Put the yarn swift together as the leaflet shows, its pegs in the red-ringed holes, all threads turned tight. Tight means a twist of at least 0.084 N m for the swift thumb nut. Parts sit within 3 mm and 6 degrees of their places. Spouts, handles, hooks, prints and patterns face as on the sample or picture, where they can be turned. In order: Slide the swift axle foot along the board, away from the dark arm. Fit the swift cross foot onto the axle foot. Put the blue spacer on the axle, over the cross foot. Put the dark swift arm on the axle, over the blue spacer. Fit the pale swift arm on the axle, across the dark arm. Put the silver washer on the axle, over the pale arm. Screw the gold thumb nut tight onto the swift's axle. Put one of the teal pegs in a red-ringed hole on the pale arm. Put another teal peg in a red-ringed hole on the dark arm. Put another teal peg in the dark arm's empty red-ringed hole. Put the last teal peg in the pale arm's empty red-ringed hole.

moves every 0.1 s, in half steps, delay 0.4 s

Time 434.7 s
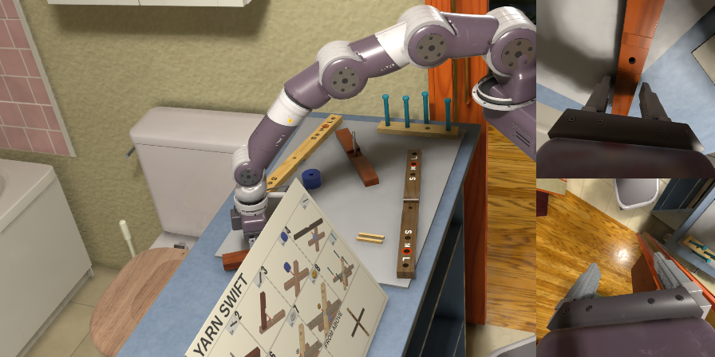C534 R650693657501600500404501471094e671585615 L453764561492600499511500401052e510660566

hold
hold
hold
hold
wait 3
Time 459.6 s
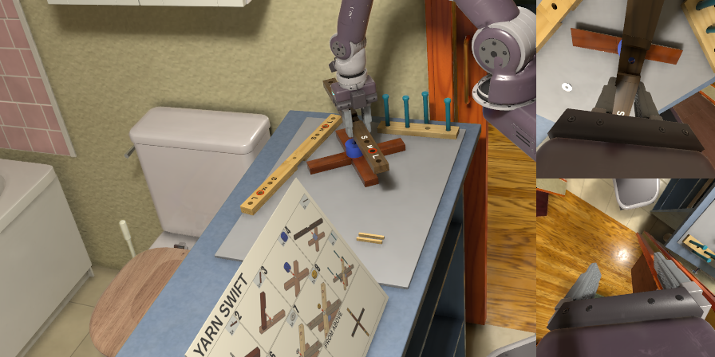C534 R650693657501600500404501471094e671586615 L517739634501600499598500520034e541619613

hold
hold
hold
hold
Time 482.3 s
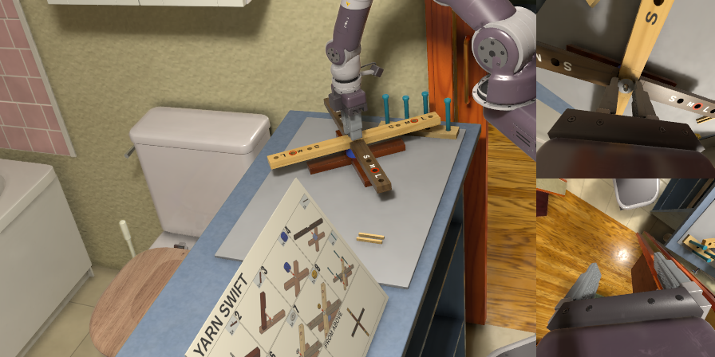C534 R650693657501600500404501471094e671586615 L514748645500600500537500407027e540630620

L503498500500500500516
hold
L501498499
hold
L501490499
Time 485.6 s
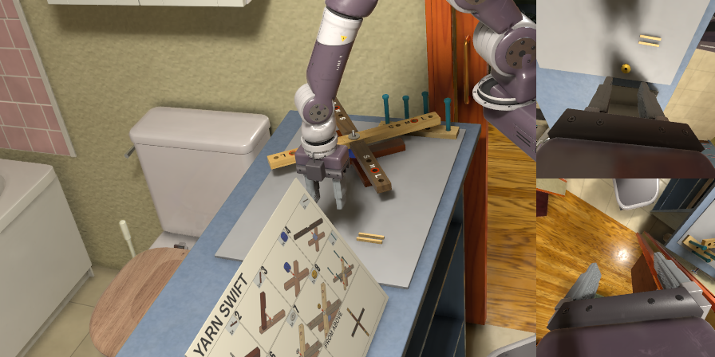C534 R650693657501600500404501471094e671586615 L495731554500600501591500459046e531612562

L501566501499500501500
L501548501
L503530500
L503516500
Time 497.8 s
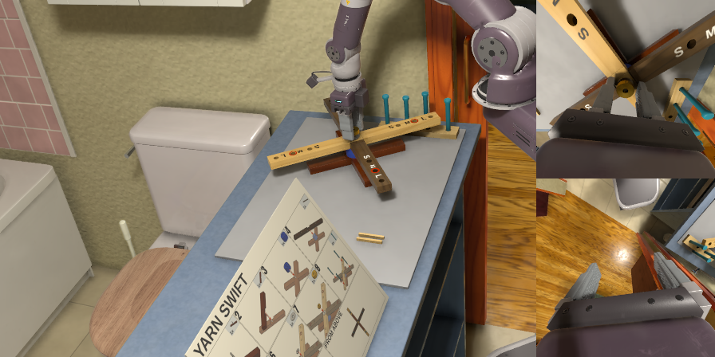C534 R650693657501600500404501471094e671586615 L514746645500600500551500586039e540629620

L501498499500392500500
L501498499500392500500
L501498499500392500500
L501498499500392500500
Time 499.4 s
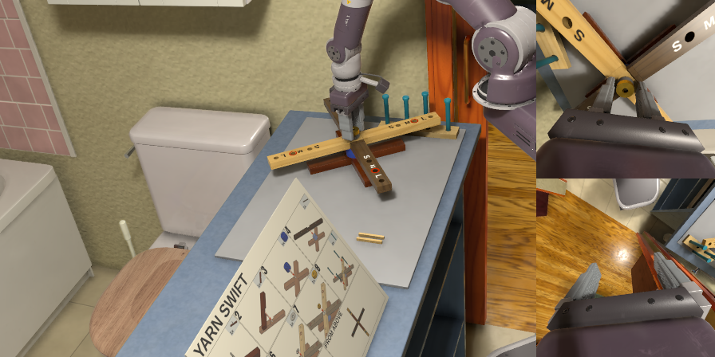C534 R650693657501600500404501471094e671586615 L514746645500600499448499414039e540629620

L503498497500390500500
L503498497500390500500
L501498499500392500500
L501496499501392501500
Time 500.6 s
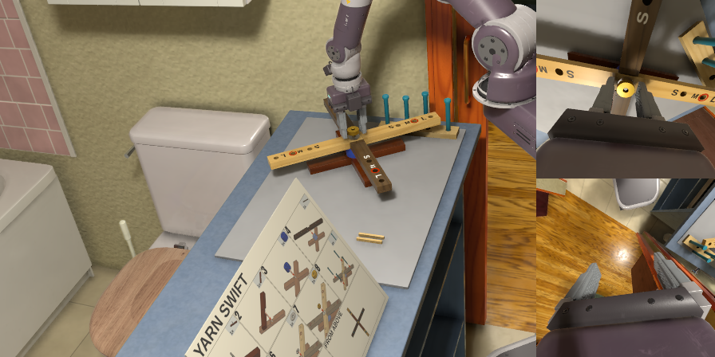C534 R650693657501600500404501471094e671585615 L514746645500600500594500533039e540629620

hold
L501498499500500500461
hold
hold
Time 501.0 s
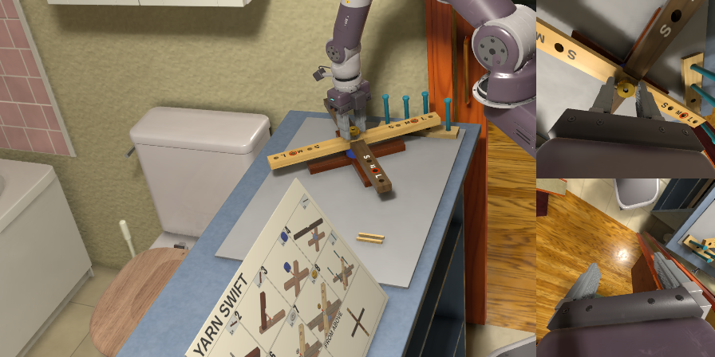C534 R650693657501600500404501471094e671585615 L514746645500600500582500557039e540629620

hold
L503498497500516500500
L503498497500546500500
L503498497500574500500
L503498497500594500500
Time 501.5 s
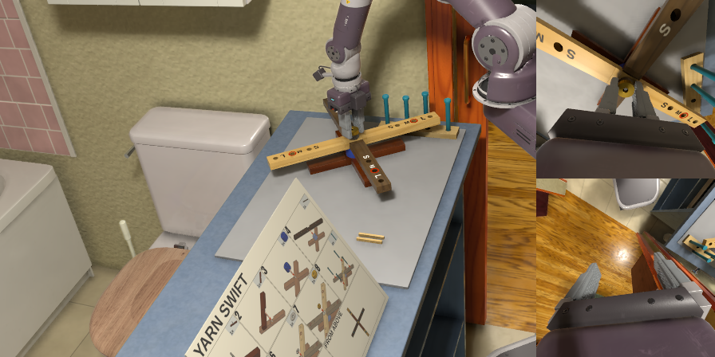C534 R650693657501600500404501471094e671585615 L514746645500600500582500557027e540629620

L501498499500604500500
L501498499500608500500
L503498497500608500500
L503498497500608500500
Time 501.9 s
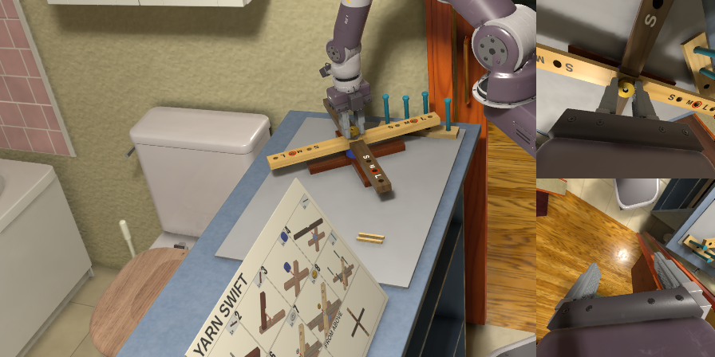C534 R650693657501600500404501471094e671585615 L514747645500600500596500528027e540629620

L503498497499608499500
L503498497499608499500
L503498497500608500500
L501498499500610500500
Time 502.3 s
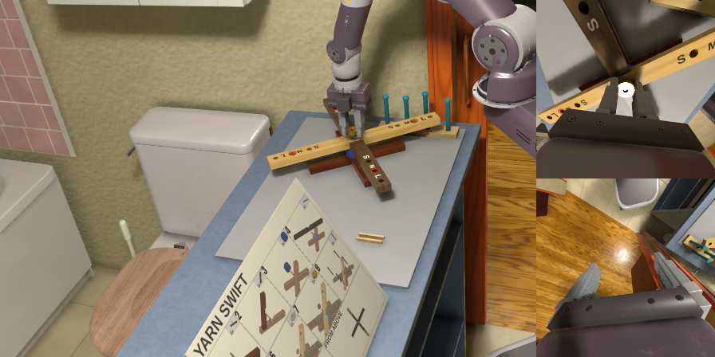C534 R650693657501600500404501471094e671585615 L514747645500600500587500450027e540629620

L501498499500610500500
L501498499500608500500
L501498499499608501500
L501498499500608500500
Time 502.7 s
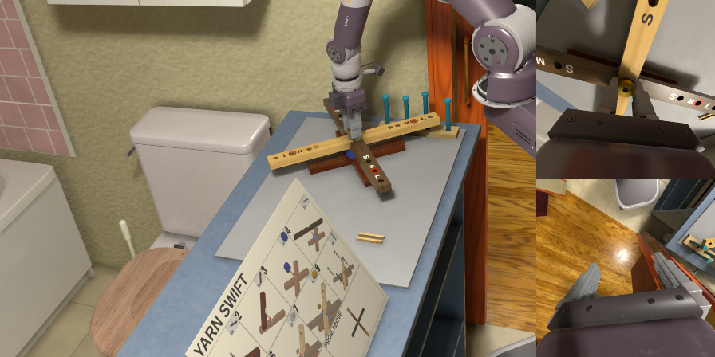C534 R650693657501600500404501471094e671585615 L514747645500600500523500403027e540629620

L501498499500608500500
L501498499499608501500
L501498499499608501500
L501498499500608500500
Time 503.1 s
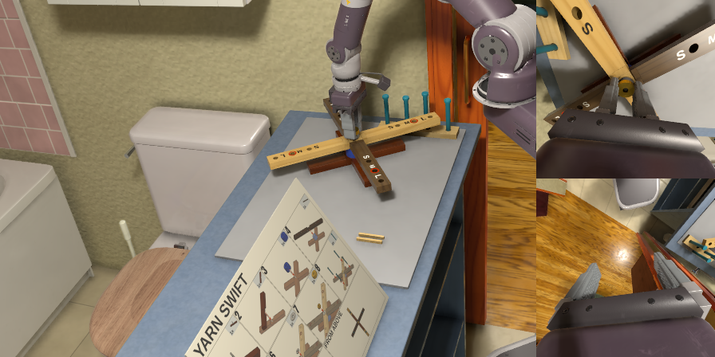C534 R650693657501600500404501471094e671585615 L514747645500600500443500418027e540629620

L501498499500608500500
L501498499501610501500
L501498499501610501500
L501498499500608500500
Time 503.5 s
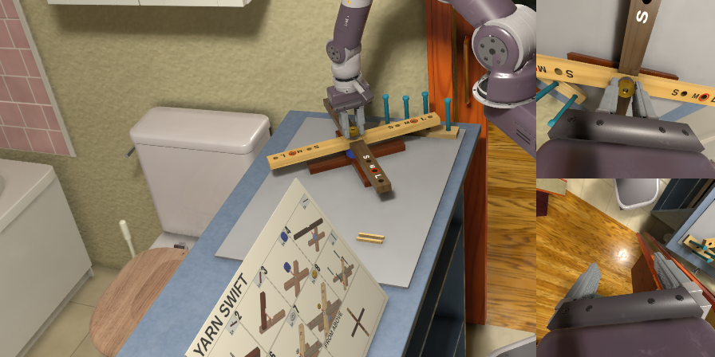C534 R650693657501600500404501471094e671585615 L514747645500600500401500486027e540629620

L501498499500608500500
L501498499501608501500
L501498499501608501500
L501498499500608500500
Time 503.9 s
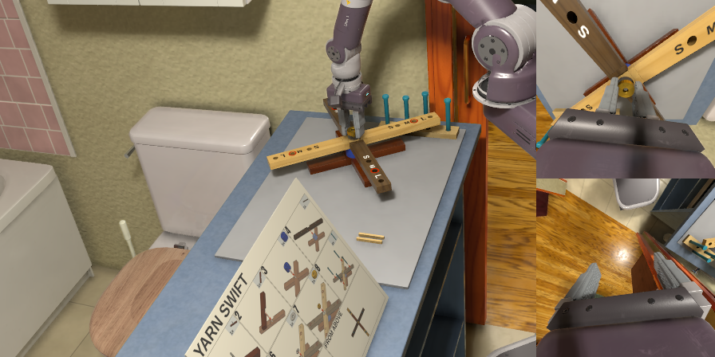C534 R650693657501600500404501471094e671585615 L514747645500600500423500563027e540629620

L501498499500600500500
L501498499501584501500
L501498499500558500500
L501498499500528500500
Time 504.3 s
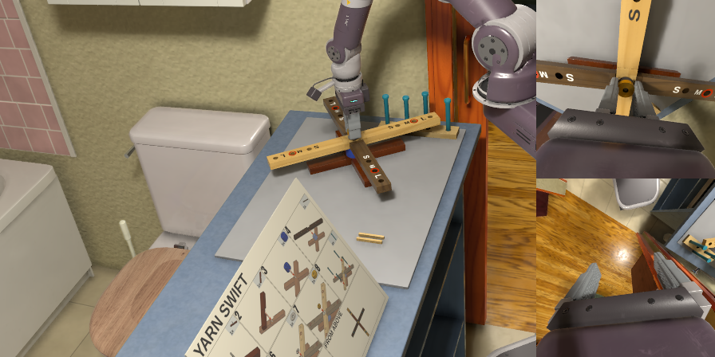C534 R650693657501600500404501471094e671585615 L514747645500600500494500600027e540629620

hold
hold
L501498499500498500511
hold
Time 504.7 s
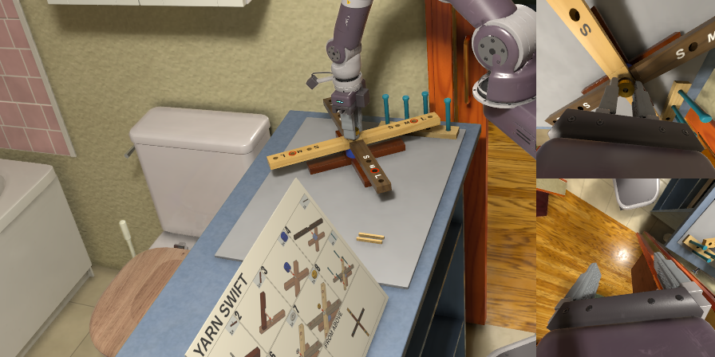C534 R650693657501600500404501471094e671585615 L514747645500600500553500585027e540629620

hold
hold
L503498497500496500500
L503498497500470500500
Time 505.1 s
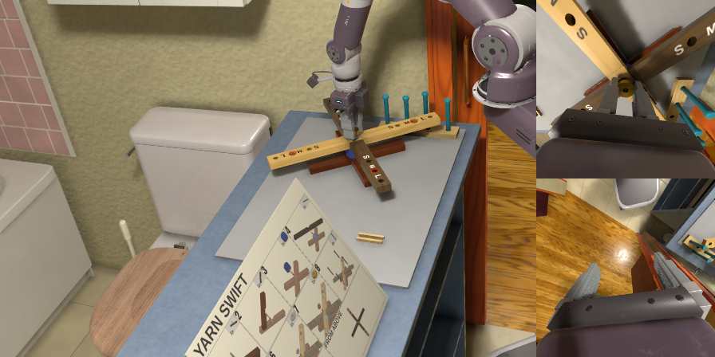C534 R650693657501600500404501471094e671585615 L514747645500600500556500583030e540629620

L503498500501440501500
L503498500501416501500
L501496499500400500500
L501496499500394500500
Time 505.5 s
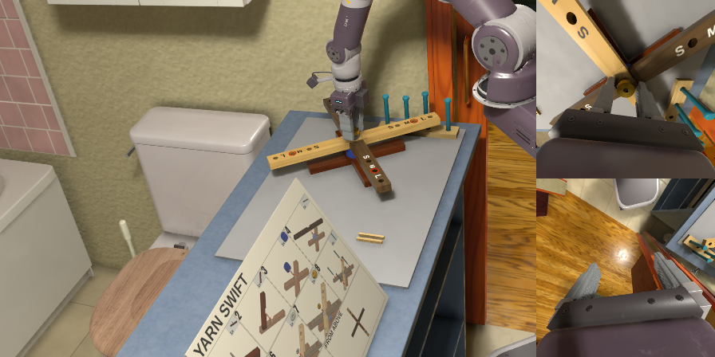C534 R650693657501600500404501471094e670585615 L514747644500600500552500586038e540629620

L501498499500392500500
L501498499500392500500
L501498499500392500500
L501498499500390500500
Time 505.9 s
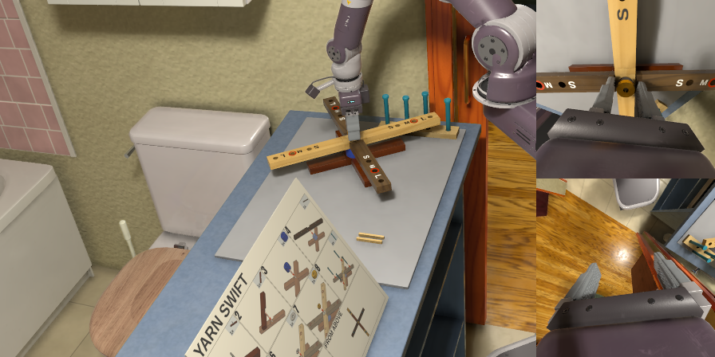C534 R650693657501600500404501471094e671585615 L514747645500600500488500599038e540629620

L501498499500390500500
L501498499500392500500
L501498499500392500500
Re500502500 L504498499500392500500e496496504
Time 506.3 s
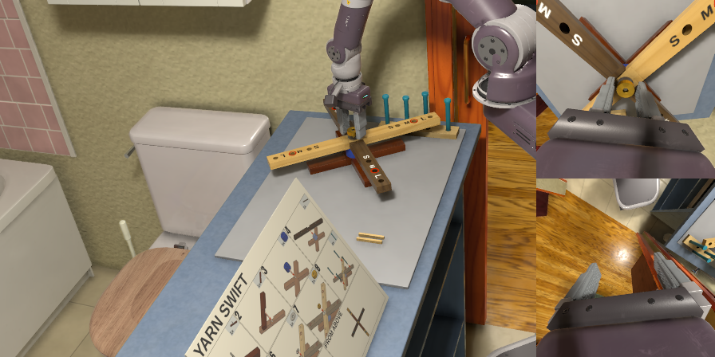C534 R650693657501600500404501471094e671585615 L514747645500600500419500559038e540629620

L504498499500392500500
L501498499500392500500
L501498499500392500500
L503498497500392500500
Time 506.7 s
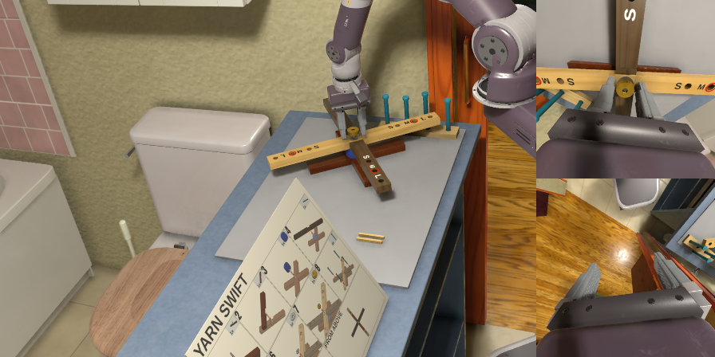C534 R650693657501600500404501471094e671585615 L514747645500600500402500480038e540629620

L501496499500390500500
L501496499501392501500
L501498499501392501500
L503498500500392500500
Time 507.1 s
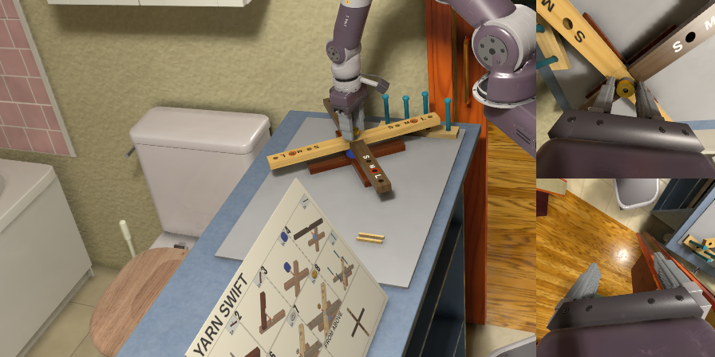C534 R650693657501600500404501471094e671585615 L514747644500600499448500415038e540629620

L503498500500392500500
L501498499500392500500
L501498499500392500500
L501498499500390500500
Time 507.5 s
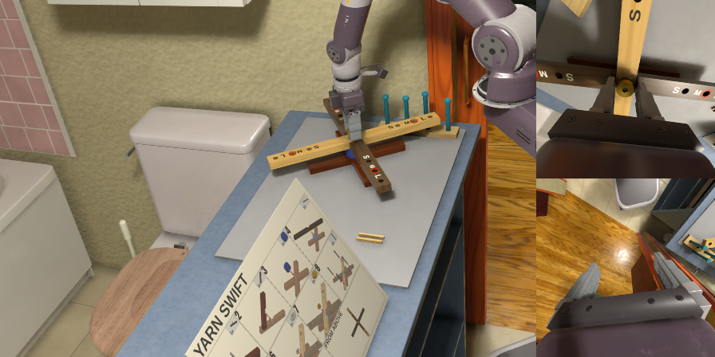C534 R650693657501600500404501471094e671585615 L514747644500600500528500404038e540629620

L501498499500392500500
L501498499501392501500
L503498497501394501500
L504498499500408500500
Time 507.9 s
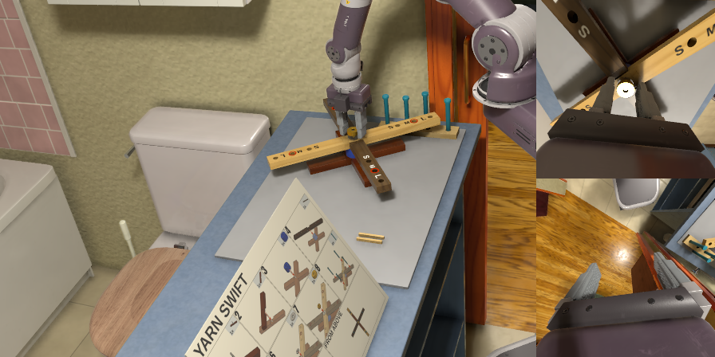C534 R650693657501600500404501471094e671585615 L514747645500600500589499455038e540629620

L501498499500428500500
L501498499500458500500
hold
hold
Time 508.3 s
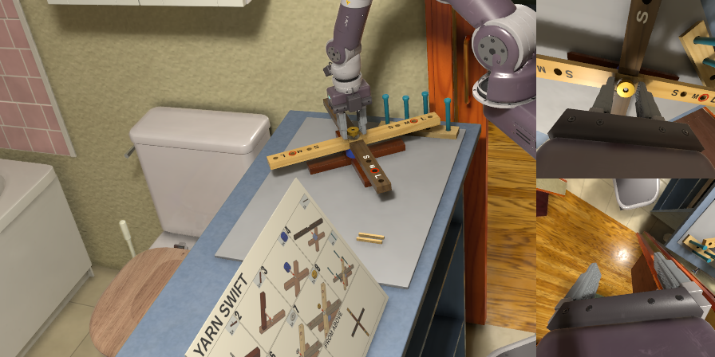C534 R650693657501600500404501471094e671585615 L514747644500600500594500533038e540629620

hold
L501498499500500500462
hold
hold
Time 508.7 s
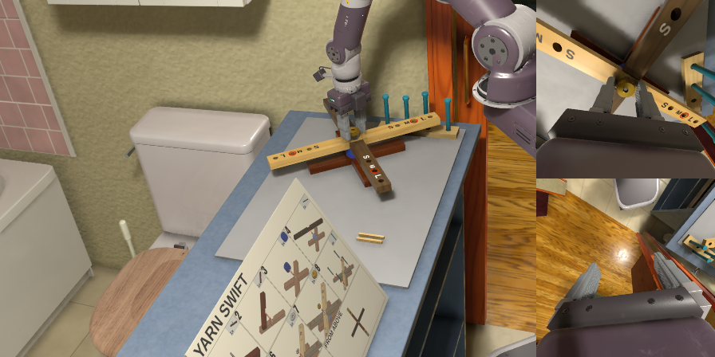C534 R650693657501600500404501471094e671585615 L514747645500600500582500557038e540629620

hold
L501498499500516500500
L501498499500544500500
L501498499500574500500
L501498499500594500500
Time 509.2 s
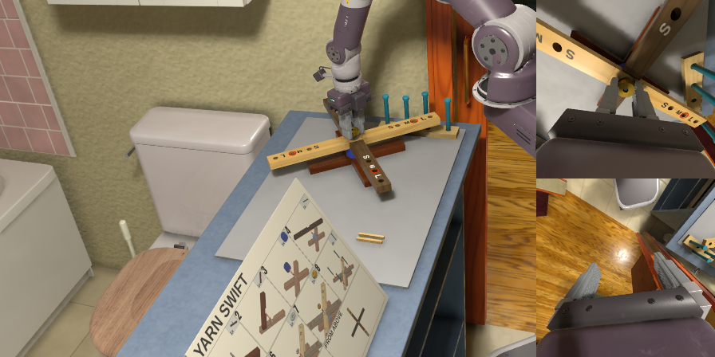C534 R650693657501600500404501471094e671585615 L514747645500600500582500557027e539629620

L501498499500604500500
L501498499500608500500
L501498499500608500500
L503498500500608500500
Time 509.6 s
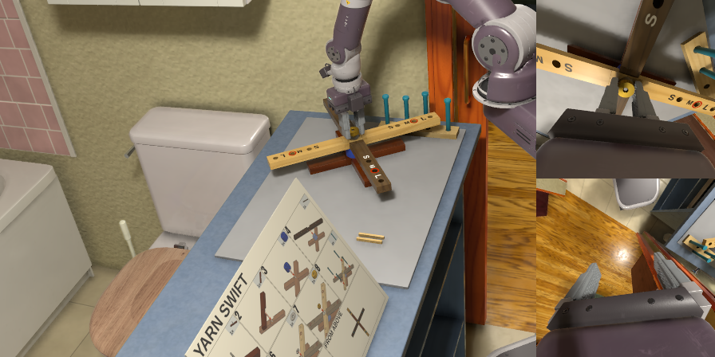C534 R650693657501600500404501471094e671585615 L514747645500600500596500528027e540629620

L503498500500608500500
L501498499500608500500
L501498499500608500500
L503498497500608500500
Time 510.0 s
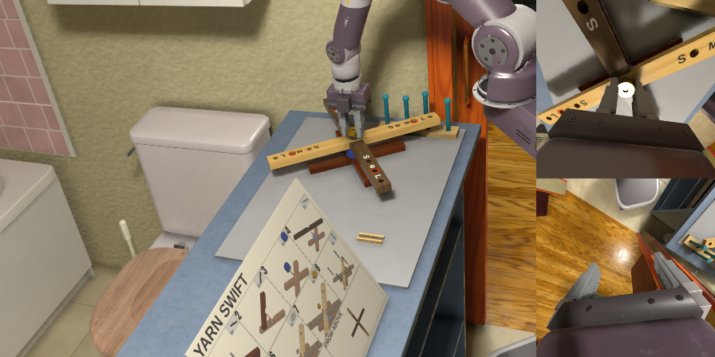C534 R650693657501600500404501471094e671585615 L514747645500600500587500450027e540629620

L503498497500608500500
L503498497500608500500
L503498497500608500500
L503498497500608500500
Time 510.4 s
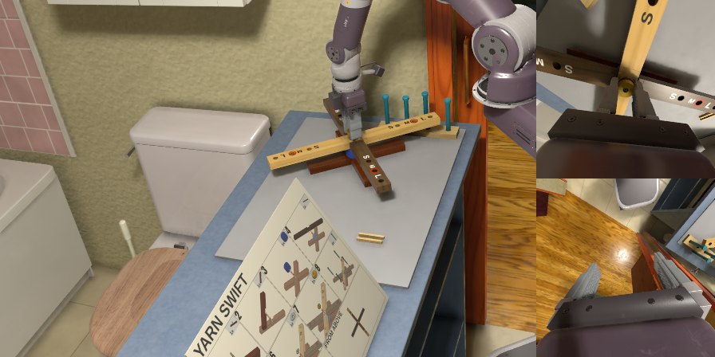C534 R650693657501600500404501471094e671585615 L514747645500600500522500402027e540629620

L503498497500608500500
L503498497500610500500
L503498497500608500500
L503498497500608500500
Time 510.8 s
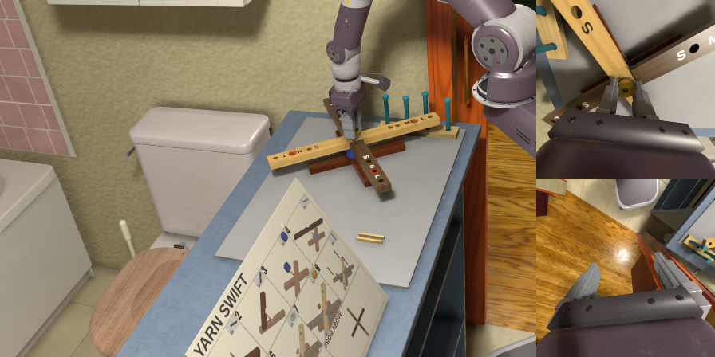C534 R650693657501600500404501471094e671585615 L514747645500600500444500417027e540629620

L503498497500608500500
L503498497500608500500
L503498497500608500500
L501498499500608500500
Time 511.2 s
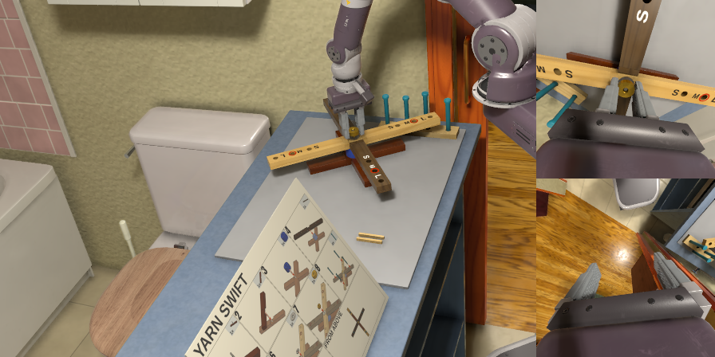C534 R650693657501600500404501471094e671585615 L514747645500600500401500485027e540629620

L501498499500608500500
L501498499500608500500
L501498499500608500500
L501498499500608500500
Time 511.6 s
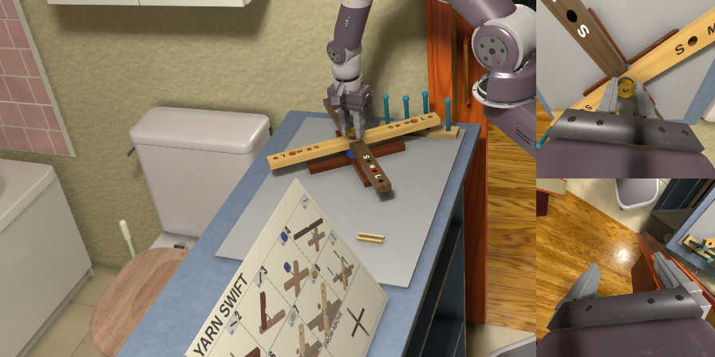C534 R650693657501600500404501471094e671585615 L514747645500600500422500563027e540629620

L501498499500600500500
L501498499500584500500
L501498499500558500500
L501498499500526500500
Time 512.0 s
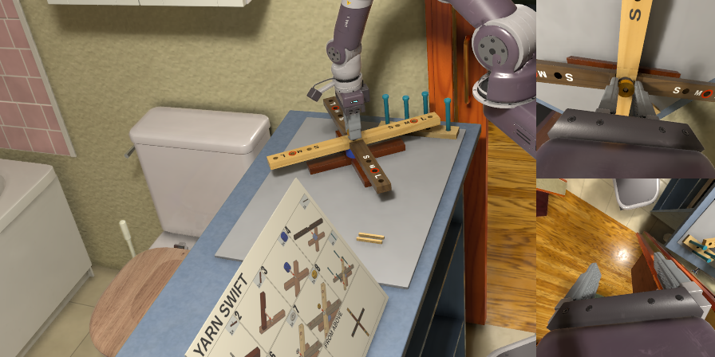C534 R650693657501600500404501471094e671585615 L514747645500600500493500600027e540629620

hold
hold
L501496499500500500511
hold
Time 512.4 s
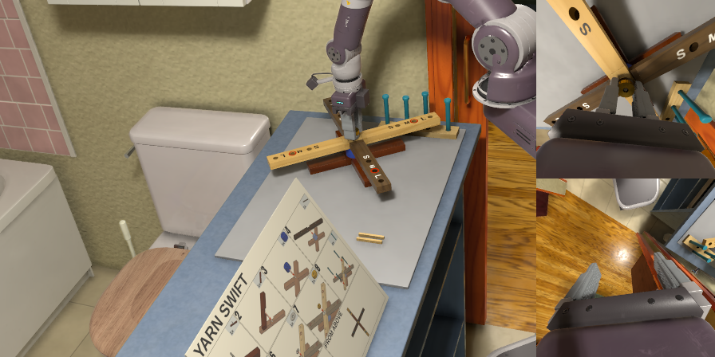C534 R650693657501600500404501471094e671585615 L514747645500600500552500585027e540629620

hold
hold
L501498499500494500500
L501498499500470500500
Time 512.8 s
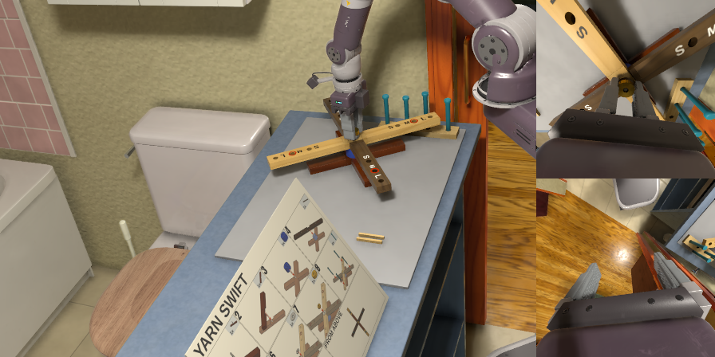C534 R650693657501600500404501471094e671585615 L514747645500600500555500584036e540629620

L501498499500442500500
L501498499500416500500
L501498499500400500500
L503498497500392500500
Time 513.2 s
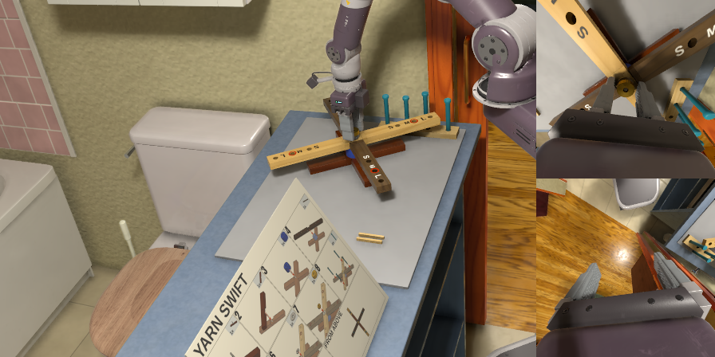C534 R650693657501600500404501471094e671585615 L514747645500600500553500585038e540629620

L504498499499392501500
L503498500499392501500
L501498499500392500500
L501498499500392500500
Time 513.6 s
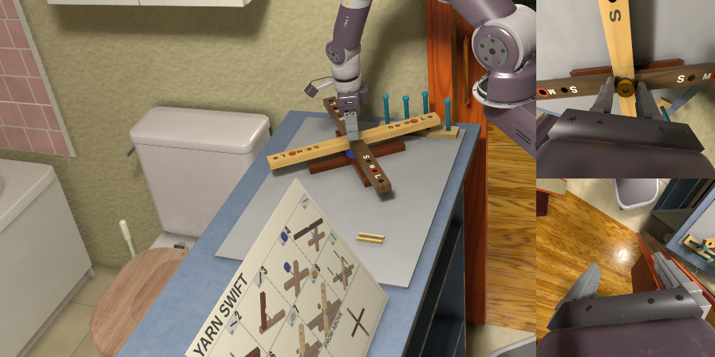C534 R650693657501600500404501471094e671585615 L514747645500600500497500600038e540629620

L501498499500392500500
L501498499500390500500
L501498499500392500500
L501498499500392500500
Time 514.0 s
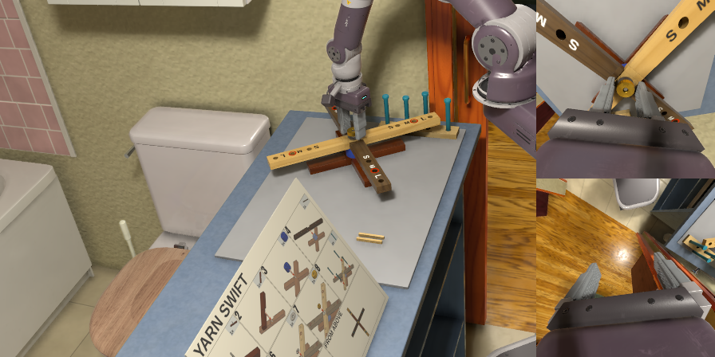C534 R650693657501600500404501471094e671585615 L514747645500600500425500566038e540629620

L504498499500392500500
L504498499500392500500
L501498499500392500500
L501498499500392500500
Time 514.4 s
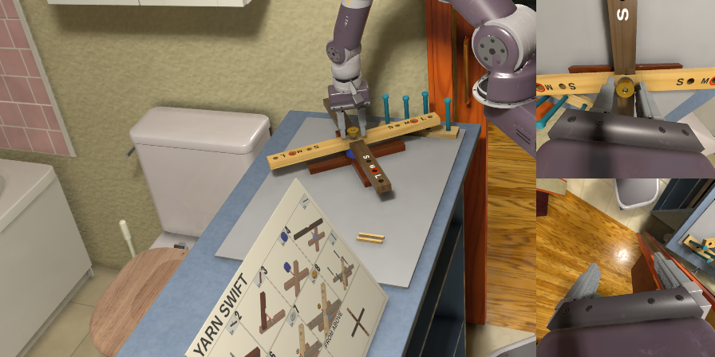C534 R650693657501600500404501471094e671585615 L514747645500600500401500489038e540629620

L501498499501392501500
L501498499501390501500
L501496499500390500500
L501496499500392500500
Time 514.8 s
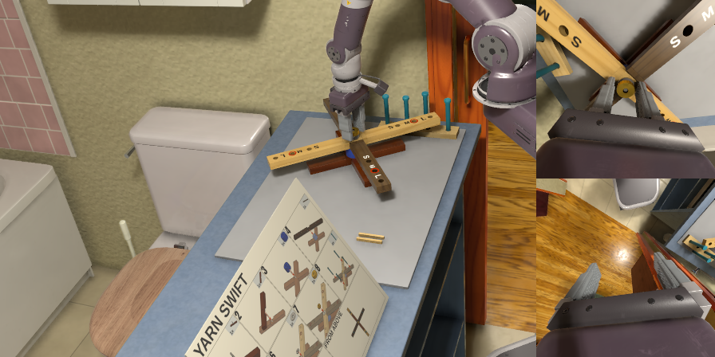C534 R650693657501600500404501471094e671585615 L514747645500600499440500420038e540630620

L503498500500392500500
L503498500500392500500
L501498499500392500500
L501498499500392500500
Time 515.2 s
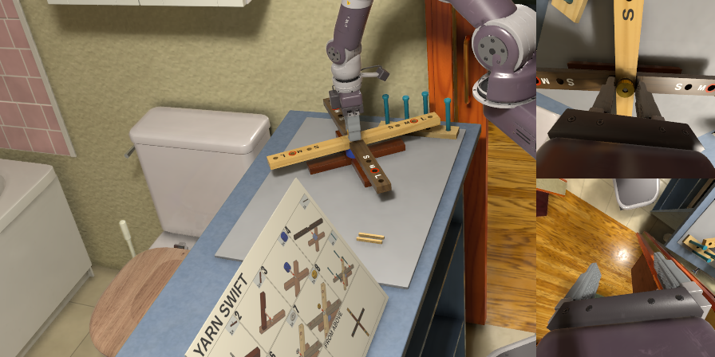C534 R650693657501600500404501471094e671585615 L514747644500600500519500402038e540629620

L501498499501392501500
L501498499501390501500
L503498497500394500500
L503498497500408500500
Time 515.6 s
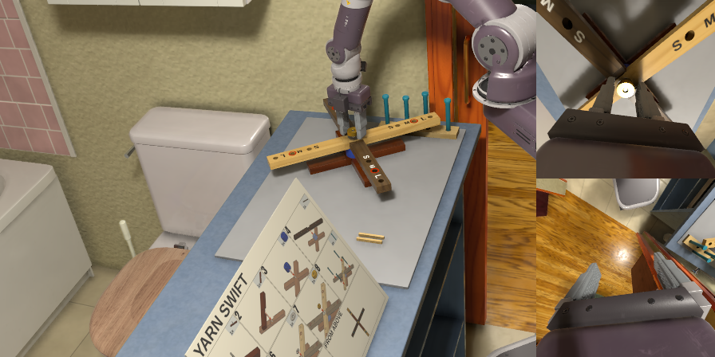C534 R650693657501600500404501471094e671585615 L514747645500600500585499447038e540630620

L501498499500428500500
L501498499500458500500
hold
hold
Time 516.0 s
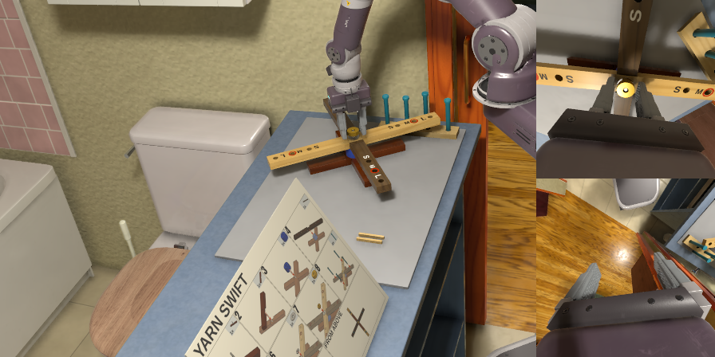C534 R650693657501600500404501471094e671585615 L514747645500600500597500526038e540629620

L503496500
L503496500500500500462
hold
Re500502500 Le494498506
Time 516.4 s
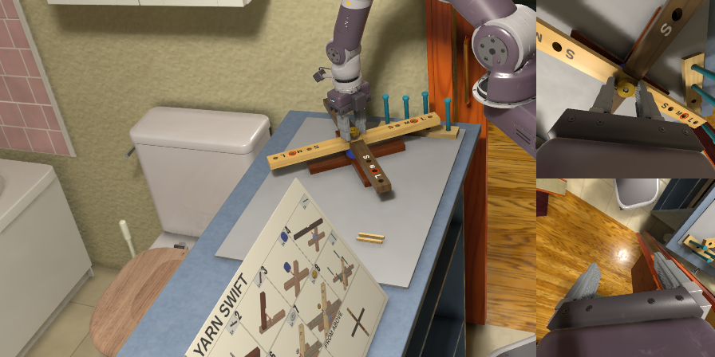C534 R650693657501600500404501471094e671585615 L514747644500600500582500557038e540630620

hold
L501498499500506500500
L501498499500530500500
L501498499501558501500
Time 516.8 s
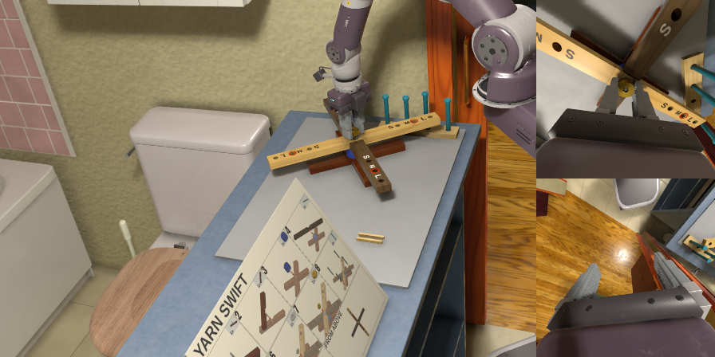C534 R650693657501600500404501471094e671585615 L514747645500600500582500557027e540629620

L501498499501584501500
L501498499500600500500
L501498499501606501500
L501498499501608501500
